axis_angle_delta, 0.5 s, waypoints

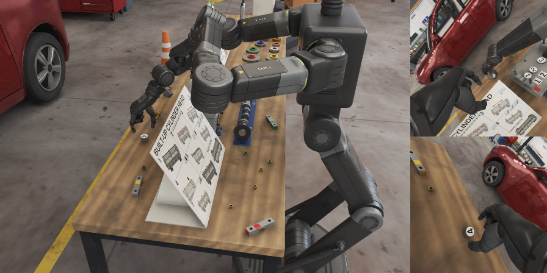R 635 -2 67, 0 0 -100, 81 59 0, 40, tips 15 9 125, 15 84 125, 6 44 74, -10 40 66, -21 39 59. L 438 64 338, 0 -1 -100, -96 30 0, 25, tips 14 -20 124, 21 -75 125, 6 -45 63, -10 -43 56, -22 -42 51. Base. Camera 151 1212 860, 16 -82 -55, -98 -18 -1

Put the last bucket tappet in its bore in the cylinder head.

right position: 0.1 0.0 -1.0; gripper: 3.4; thumb: 0.0 0.4 0.0; index: 0.0 -0.5 0.0; middle: 0.0 0.0 0.0; ring: 0.0 0.0 0.0; little: 0.0 0.1 -0.1
left position: 0.0 -0.1 -0.1; gripper: 2.5; thumb: 0.1 -0.1 0.0; index: 0.0 0.0 0.0; middle: 0.0 0.0 0.0; ring: 0.0 0.0 0.0; little: 0.0 0.0 0.0
base: 0.0 0.0 0.0
